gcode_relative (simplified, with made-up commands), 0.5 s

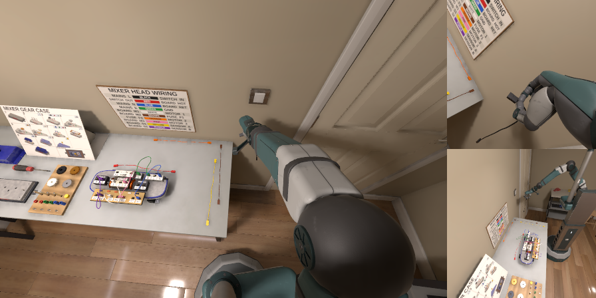R 108 678 327, 18 23 -96, -13 97 21, 0, tips 18 38 107, 19 50 108, 6 45 62. Base. Head 82 58. Camera -51 241 930, 7 52 -85, 99 -14 0

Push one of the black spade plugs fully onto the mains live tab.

G91 G1 X-1.1 Y0.9 Z0.8
M100 (base) -28.4 0.9 -3.2
